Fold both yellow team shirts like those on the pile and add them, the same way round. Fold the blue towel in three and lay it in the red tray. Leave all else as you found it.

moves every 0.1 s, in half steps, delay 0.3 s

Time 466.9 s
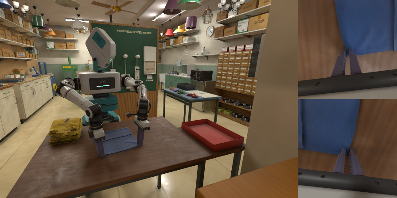C514 R439624431506599509547505412012e378538470 L489624458491600501453495588012e486544531

R499504504 L499504504
R497506503 L499504504
R497504503 L499504504501500503500
R497504503502500501500 L499504504
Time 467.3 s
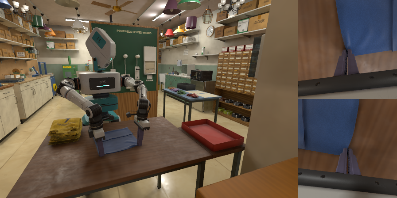C514 R439624432505599509547506412004e378538471 L489624459490600501453494588004e486544531

hold
hold
hold
hold
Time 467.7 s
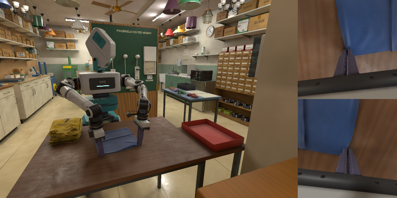C514 R438624432505599510547506412004e377538470 L489624459489599502453494588004e487544531

R497504503 L499504504
hold
hold
hold
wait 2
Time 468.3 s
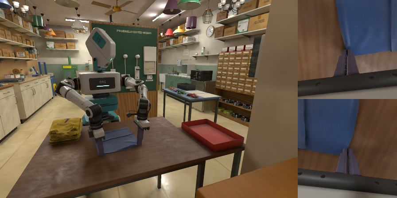C514 R438624433505599510547506412004e377538470 L489624459489599502453494588004e488543532

hold
hold
hold
hold
hold
hold
hold
hold
hold
hold
hold
hold
hold
hold
hold
hold
hold
hold
hold
hold
hold
hold
hold
hold
hold
hold
hold
hold
hold
hold
hold
hold
hold
hold
hold
hold
hold
hold
hold
hold
hold
hold
hold
hold
L499502502
R497504501
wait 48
R499502502 L499502502
hold
hold
hold
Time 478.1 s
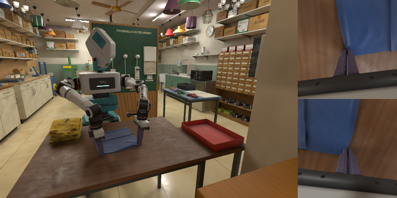C514 R438624433505599510547506412004e377538470 L489624460489599502453493588004e488543532

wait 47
R497498501 L499498502501500498500
R497494503 L498494506
R493486506497500501500 L497486507
R493478508 L496478509499500497500
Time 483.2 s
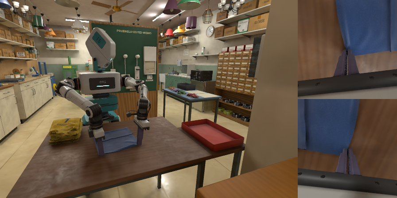C514 R438624433505599510547507412004e376537470 L488624460490599502453493588004e488543532

R491472512 L493472512
R490472515 L492470516
R488470515498500499500 L493472519
R490472515497500501500 L491472518500500500500
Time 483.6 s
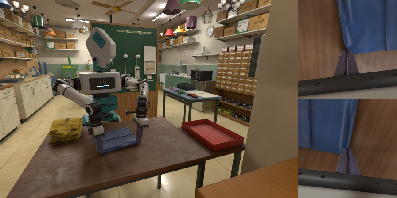C514 R436620435504600509547506412004e373533469 L487619462491600501453495588004e493538535

R489472517497500501500 L489472519499500497500
R488472521496500499500 L490472522497500497500
R485470524495500496500 L488472526494500498500e529464530
R483470528 L485470529494500498500e526462529
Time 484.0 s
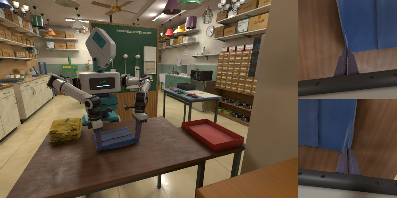C514 R434613439504600507547504412004e367526468 L485613466492600501453496588004e498533539

R484470532496500499500 L484470532496500499500
R483474534494500498500 L483474534496502499500
R481480533494500498500 L483478534496502499500
R480484535496500499500 L481482533497500497500
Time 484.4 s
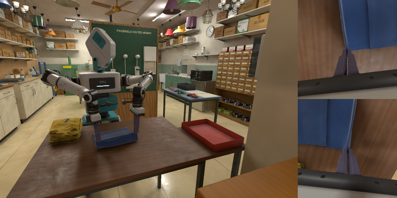C514 R431607445506600503547500412004e359518468 L482607472494600496453501588004e504525546

R480490535496500499500e471472508 L483490534495500496500
R480494535495500496500e471472508 L482494538494500498500
R482494538493500495500 L479496539494500498500
R479496539493500497500 L479496539493500495500
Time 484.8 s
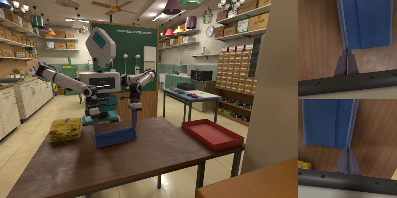C514 R427603452508600499547495412004e352512469 L478603479497600492453505588004e509520552

R476498540494500498500 L479496539493500495500e511478528
R478498541494500498500e471492504 L481496540494500498500e508478524
R480498537494500498500e470502500 L482498538494500498500
R481498533493500497500e476500502 L482500536495500496500
